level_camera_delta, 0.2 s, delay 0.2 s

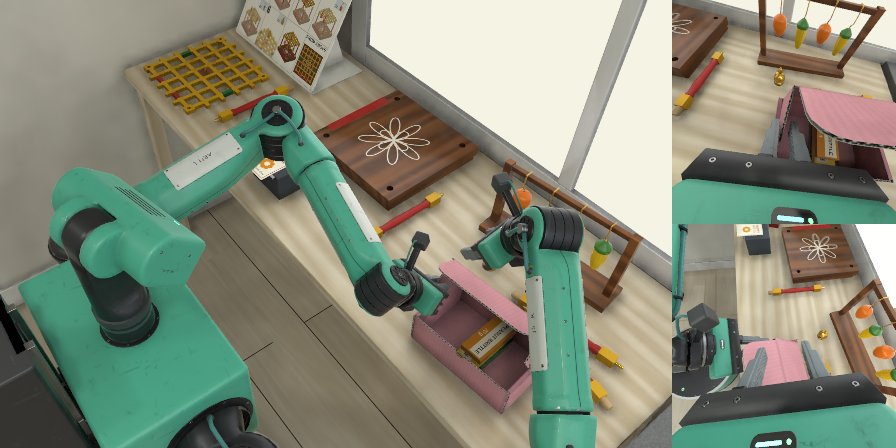R 253 867 727, -27 79 55, 79 -15 60, 51. L 196 1004 738, 58 64 51, 66 0 -75, 14. Base. Camera 1894, 0 75 67, 100 0 0

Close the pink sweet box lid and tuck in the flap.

R500501498 L503510502509499490500 B500500500
